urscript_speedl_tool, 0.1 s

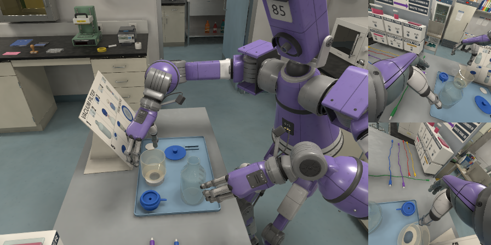R -121 502 584, 0 100 0, -54 0 -84, 83, tips 15 -2 125, 24 96 125, 6 96 125, -10 40 66. L 102 499 471, -40 70 59, 82 0 57, 96, tips 15 12 123, 21 -106 124, 4 -106 125, -13 -107 122. Base. Camera 712, 0 56 83, 100 0 0

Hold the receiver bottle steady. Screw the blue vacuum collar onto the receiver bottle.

speedl(in_tool([0.051, 0.065, 0.211, -0.04, 0.01, -0.30]), a=5) # right
rq_move(34) # right
set_thumb([0.000, 0.000, 0.000]) # right
set_index([0.000, 0.000, 0.000]) # right
set_middle([0.000, 0.000, 0.000]) # right
set_ring([0.000, 0.000, 0.000]) # right
speedl(in_tool([-0.105, 0.012, 0.208, 0.00, 0.84, 0.03]), a=5) # left
rq_move(0) # left
set_thumb([0.000, 0.000, 0.000]) # left
set_index([0.000, 0.000, 0.000]) # left
set_middle([0.000, 0.000, 0.000]) # left
set_ring([0.000, 0.000, 0.000]) # left
set_base([0.000, 0.000, 0.00])
